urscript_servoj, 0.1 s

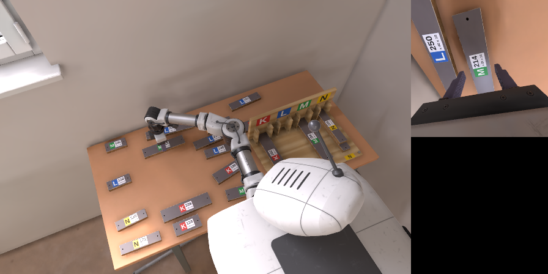R joints 14 90 -98 68 -87 82 143, 839 218 48, 0 1 -100, -100 -1 0, 66. Torso joints 687. Base. Camera 10 256 1322, 51 -16 -84, -37 -93 -5
servoj([0.2390, 1.5715, -1.7029, 1.1785, -1.5178, 1.4399, 2.4961])
rq_move(101)
set_torso([0.687])
set_base([0.000, 0.000, 0.0000])

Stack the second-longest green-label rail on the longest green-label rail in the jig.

servoj([0.2368, 1.5435, -1.7223, 1.1714, -1.5359, 1.4122, 2.4939])
